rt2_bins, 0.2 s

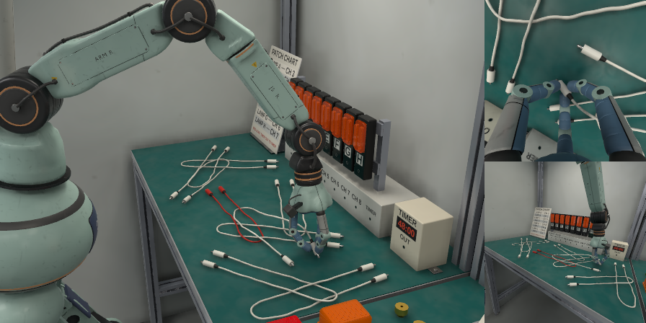R 525 -228 28, 4 -17 -98, -8 98 -18, 12, tips 0 -17 145, 11 6 146, -11 5 146. Base. Camera 23 -1136 681, 32 86 -40, 94 -35 -2

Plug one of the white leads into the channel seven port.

0 136 148 146 127 108 168 255 128 128 128 128 128 127 129 128 127 128 128 128
